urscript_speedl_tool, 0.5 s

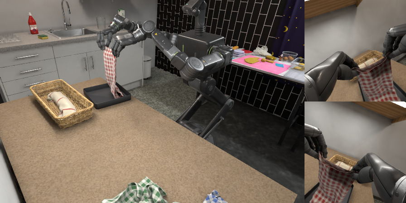R -273 309 1161, -6 87 -50, -70 -39 -60, 0, tips 14 37 125, 21 51 126, 4 49 126, -12 47 121, -27 49 109. L -190 307 1055, -49 87 10, 78 38 49, 0, tips 15 -41 125, 22 -54 126, 4 -51 127, -12 -47 122, -28 -49 109. Base. Camera 603, 2 50 87, 100 -4 0

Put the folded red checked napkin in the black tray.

speedl(in_tool([-0.032, 0.041, 0.066, -0.05, -0.02, 0.01]), a=5) # right
rq_move(254) # right
set_thumb([0.000, 0.000, 0.000]) # right
set_index([0.000, 0.000, 0.000]) # right
set_middle([0.000, 0.000, 0.000]) # right
set_ring([0.000, 0.000, 0.000]) # right
set_little([0.000, 0.000, 0.000]) # right
speedl(in_tool([-0.029, -0.044, 0.069, 0.02, 0.00, 0.02]), a=5) # left
rq_move(254) # left
set_thumb([0.000, 0.000, 0.000]) # left
set_index([0.000, 0.000, 0.000]) # left
set_middle([0.000, 0.000, 0.000]) # left
set_ring([0.000, 0.000, 0.000]) # left
set_little([0.000, 0.000, 0.000]) # left
set_base([0.000, 0.000, 0.000])
